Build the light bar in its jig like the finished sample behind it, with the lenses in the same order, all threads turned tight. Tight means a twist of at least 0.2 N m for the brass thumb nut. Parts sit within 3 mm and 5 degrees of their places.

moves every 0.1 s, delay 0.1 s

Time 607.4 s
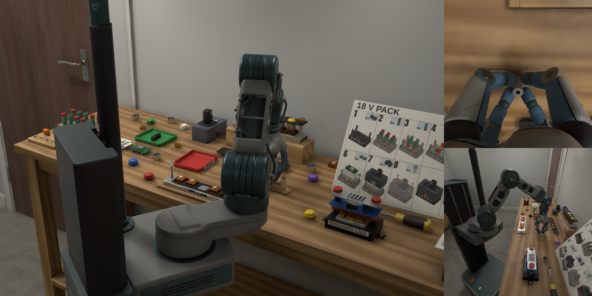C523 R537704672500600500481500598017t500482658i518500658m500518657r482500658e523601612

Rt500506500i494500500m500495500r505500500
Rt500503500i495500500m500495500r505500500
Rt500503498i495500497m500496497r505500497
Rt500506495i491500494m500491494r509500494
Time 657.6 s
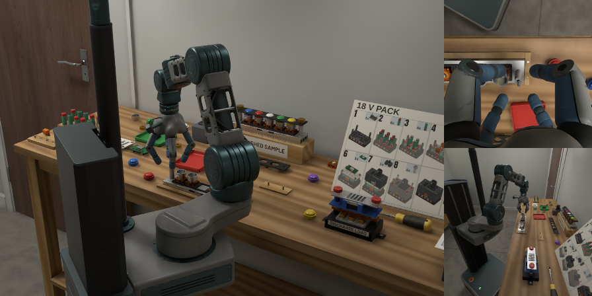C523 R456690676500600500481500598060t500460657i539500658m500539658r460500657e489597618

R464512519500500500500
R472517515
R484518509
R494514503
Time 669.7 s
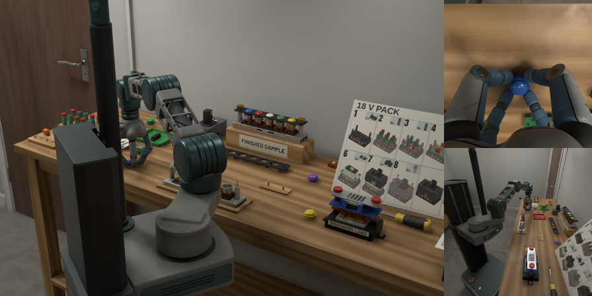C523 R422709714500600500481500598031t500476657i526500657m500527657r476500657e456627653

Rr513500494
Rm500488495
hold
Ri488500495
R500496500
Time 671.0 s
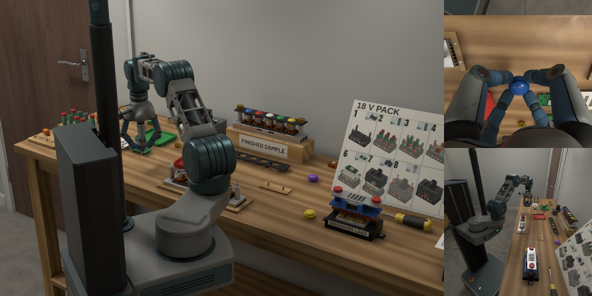C523 R433689705500600501481499598031t500476657i526500657m500526656r476500657e466614644

R544491470
R544495468
R543498466
R539499463
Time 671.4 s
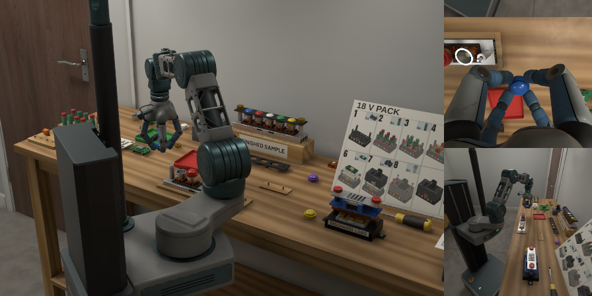C523 R452686692500600501481499598031t500476657i526500657m500526656r476500657e481604631

R534500459
R526503460
R518509466
R510513477
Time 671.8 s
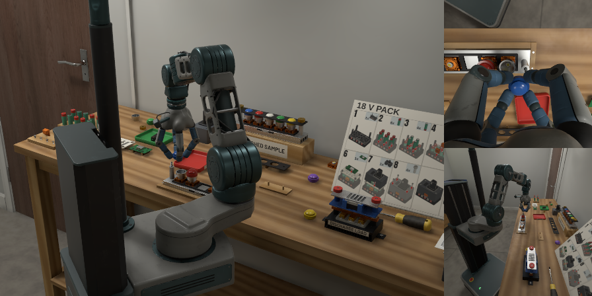C523 R465687675500600501481499598031t500476657i526500657m500526656r476500657e493596616

R504514488
R501510495
R500507499
hold
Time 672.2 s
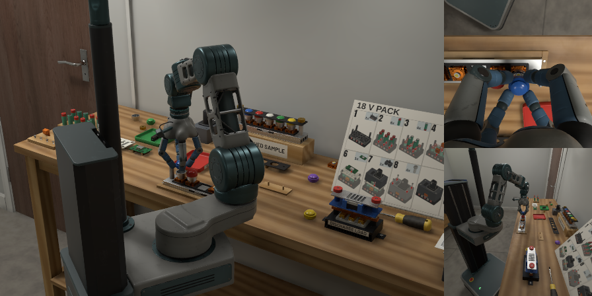C523 R467692671500600500481500598031t500476657i526500657m500526656r476500657e495595612

hold
R500500500
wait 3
R500501499
R500503499
R500505500
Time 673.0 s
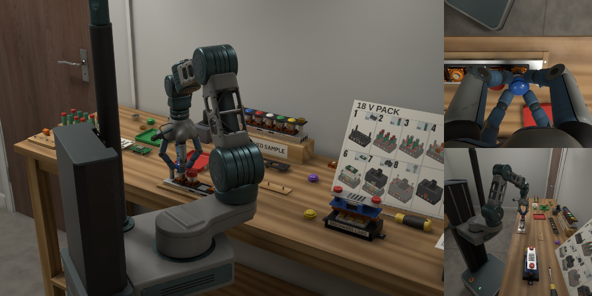C523 R467693670500600500481500598031t500476657i526500657m500526656r476500657e495595612

R500505500
R501505500
R501505499
R500504500
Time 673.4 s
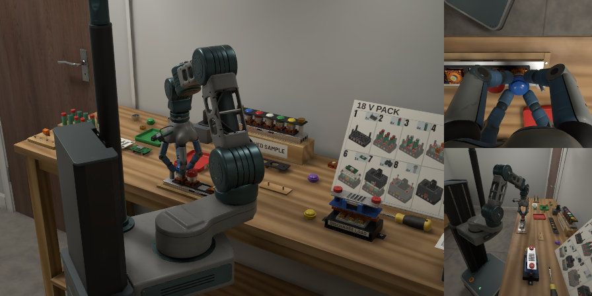C523 R467695671500600500481500598031t500476657i526500657m500526656r476500657e495596613

R499503500
hold
Rt500506498i489500496m501490496r511500496
Rt500503499i496500498m500496498r504500498
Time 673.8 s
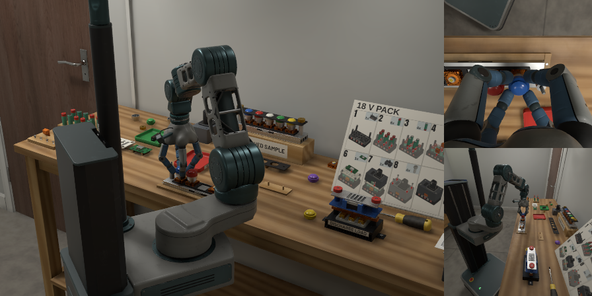C523 R467696671500600500481500598031t500476657i526500657m500526656r476500657e495596614

Rt500499500i501500500m500501500r499500500
Rt500497500i503500500m500503500r497500500
Rt500496500i504500500m500504500r496500500
Rm500503500
Rt500497500i501500500m500501500r497500500
Rr497500500
Rt500498500i500500501
Rm500500501
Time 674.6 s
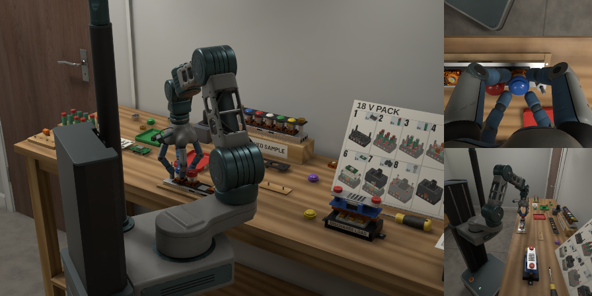C523 R467696670500600500481500598040t500471657i530500657m500530657r470500657e495596614

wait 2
R501492500m500501500
R502485499t500494500i506500500m500506500r494500500
R509480495t500491500i509500500m500509500r491500500
R520480490500499500500
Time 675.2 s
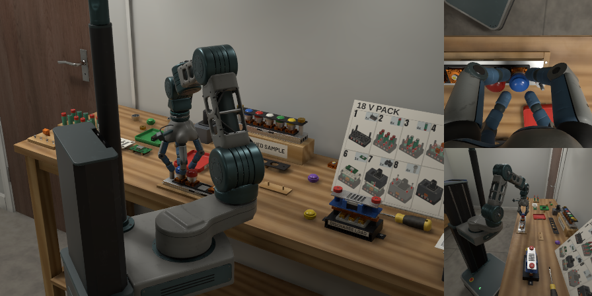C523 R467693670500600500481500598044t500469657i531500658m500531657r469500657e495595612

R534485483500498500500
R545491478500498500500
R550495476m500501500
R550497475499498500500
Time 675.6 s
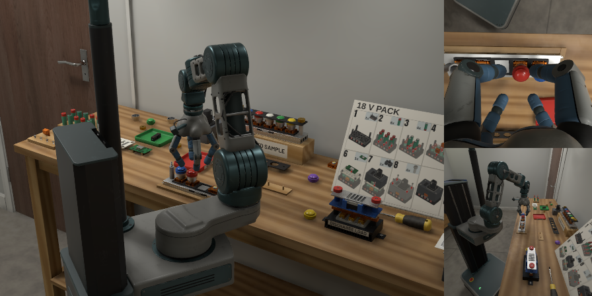C523 R480687664500600500479500598059t500461657i539500658m500539658r461500657e504592602

R550499475
R550499476500498499500
R550499476500498499500
R550500475
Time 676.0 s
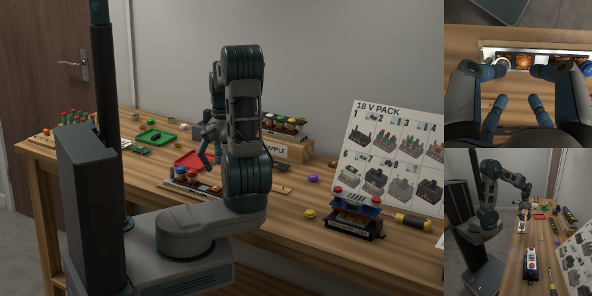C523 R502686653500600500476500597060t500461657i539500658m500539658r461500657e512590589

R550500475499499500500
R550500476500498500500
R549500476500498499500
R549501475500498499500
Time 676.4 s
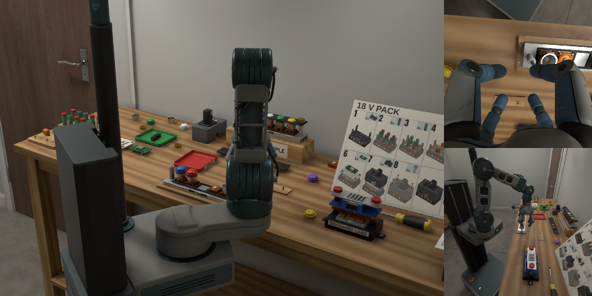C523 R524686643499600500474500597060t500461657i539500658m500539658r461500657e518589578

R550502476
R550504476499499499500
R549508476499498499500
R547512477500498500500
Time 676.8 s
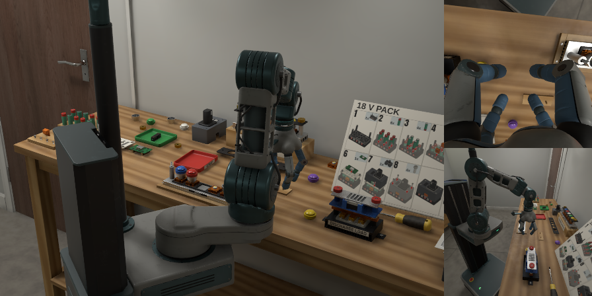C523 R545687632500600500471500596060t500461657i539500658m500539658r461500657e522589572

R539516481
R529520486500499499500
R516519492
R507515496
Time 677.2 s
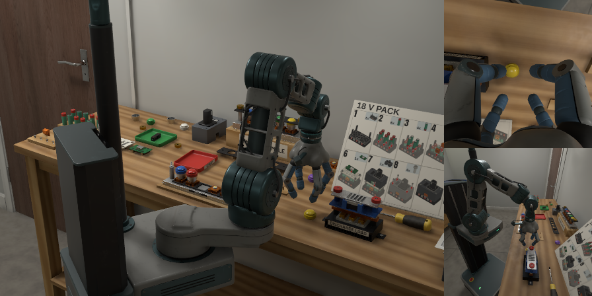C523 R562694624499600500469500595060t500461657i539500658m500539658r461500657e528591573

R502509499
hold
R500500500
hold
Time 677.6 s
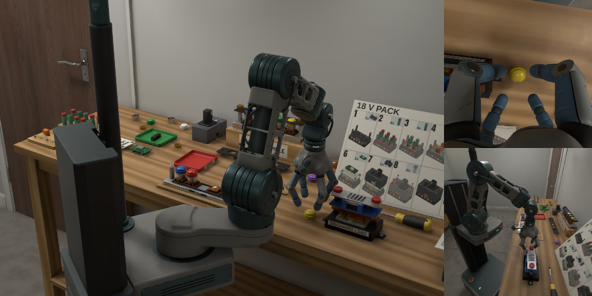C523 R564698623500600500469500595060t500461657i539500658m500539658r461500657e530592574

R500500500
R500504500
R500509500t500504500i495500500m500495500r505500500
R500515500500499500500
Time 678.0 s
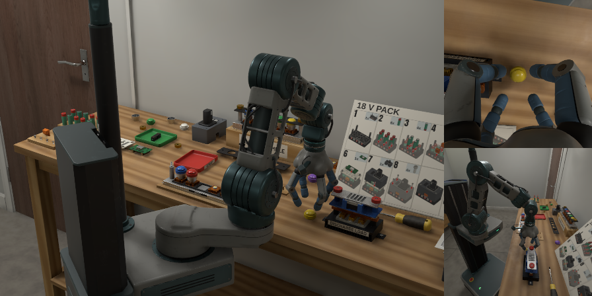C523 R564699623500600500469500595060t500461657i539500658m500539658r461500657e530592575

R500518500t500504500m500495500e507506505
R500518500t500501500i496500499m500497499
R500515499t500504499i492500497m500492497r507500498
R500511500t500501500i496500499m500497499r503500499
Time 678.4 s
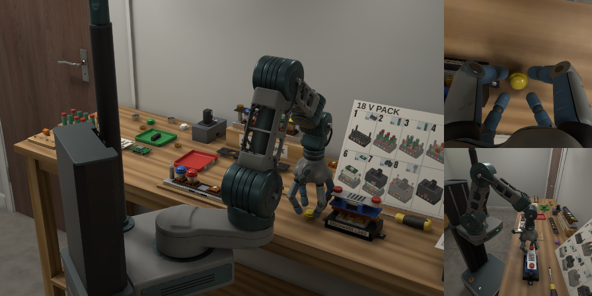C523 R564706623500600500468500595050t500465657i534500657m500534657r465500657e533595578

R500507500t500504499i493500498m500493498r507500498
R500504500t500499501i504500501m500503501r498500501
hold
Rm500505502
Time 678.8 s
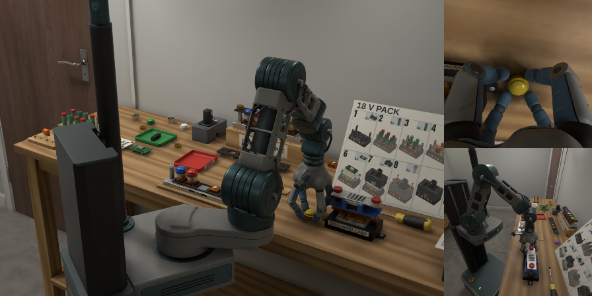C523 R564709623500600500468500595044t500467657i530500656m500530656r470500656e534595579

Rt500504500i497500501m500498501r503500501
Rt500505500i497500501
Rt500505500i496500500m500496500
Rt500505500i495500500m500495500r505500500
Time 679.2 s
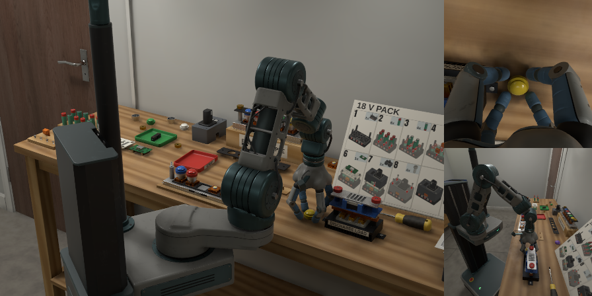C523 R564709623500600500468500595041t500470657i530500658m500530657r470500658e534595579

Rt500505500i495500500m500495500r505500500
Rt500505500i495500500r505500500
Rt500505500i495500500m500495500r505500500
Rt500502499i496500499m500497499r504500499
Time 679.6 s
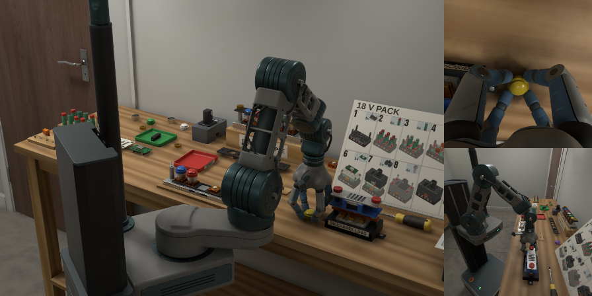C523 R564709623500600500468500595033t500475658i526500658m500527658r474500658e534595579

Rt500505497i491500496m500491496r509500496
Rt500508495i486500493m500486493r514500493
Rt500509496
hold
Rt500508497
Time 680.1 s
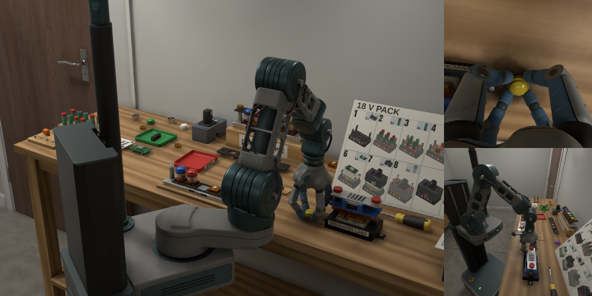C523 R564709623500600500468500595030t500476657i525500657m500525657r476500657e534595579

hold
hold
R499493500
R499485500
R497476500500501500500
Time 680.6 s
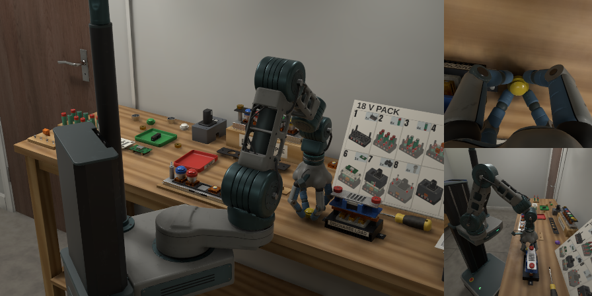C523 R564707623500600500468500595030t500476657i525500657m500525657r476500657e534595578

R494469502500502500500
R485464506500502500500
R476463509500502500500
R467468513500502500500
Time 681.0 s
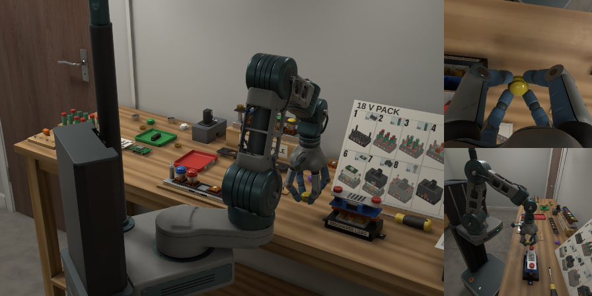C523 R559694625501600500471500596030t500476657i525500657m500525657r476500657e528591572

R461475515499502501500
R457483517499502501500
R455489517500502501500
R453493517500502501500
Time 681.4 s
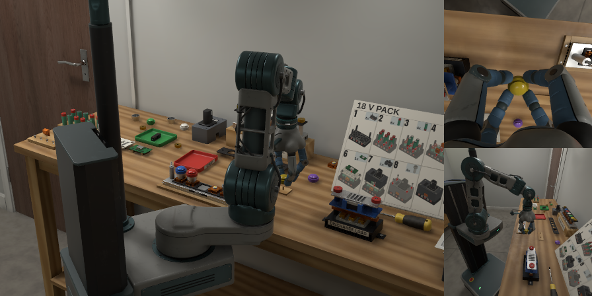C523 R540683632501600500474500597030t500476657i525500657m500525657r476500657e520588569

R453496518500503501500
R453499518
R453501517500502500500
R454505517500502500500
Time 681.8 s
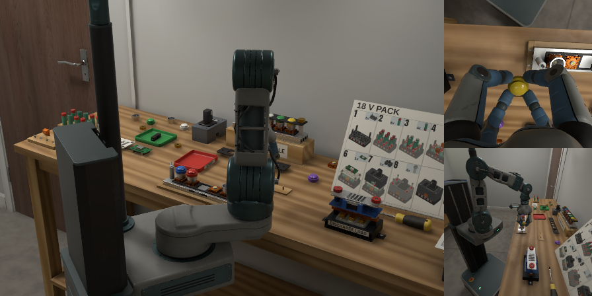C523 R522682639500600500477500597030t500476657i525500657m500525657r476500657e518588572

R456510517500502501500
R466515514500502501500
R477518509
R488517504
